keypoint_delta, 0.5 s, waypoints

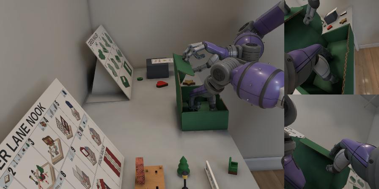R 155 310 947, -84 54 -7, -54 -84 2, 38, tips 15 22 124, 23 73 124, 7 79 125, -10 40 64. L 183 476 871, -1 100 0, 56 0 -83, 68, tips 14 -5 124, 24 -87 125, 7 -87 125, -10 -40 65. Base. Camera 1273, -3 40 92, 100 7 0

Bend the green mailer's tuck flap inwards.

R508481505495492492506508492t500502500i501495501m499489500r500500501 L501511498499499504504500496t501498500i500500500m500500500r500500499 B500500500
